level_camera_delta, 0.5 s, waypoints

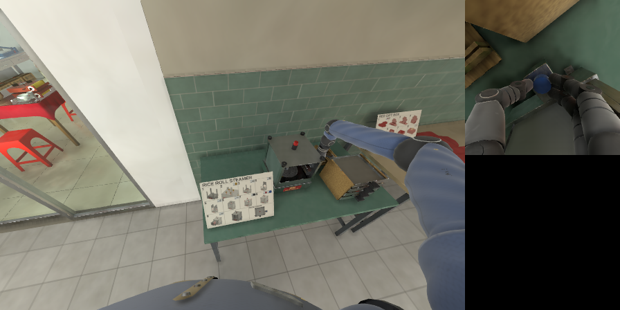R 576 878 726, -1 100 0, -47 0 -88, 28, tips 0 -29 176, 15 21 179, -15 21 178. Base. Camera 975, 0 72 70, 100 1 0

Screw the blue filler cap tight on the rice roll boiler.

R501500501501416500506t500499499i500504499m500504499 B500500500
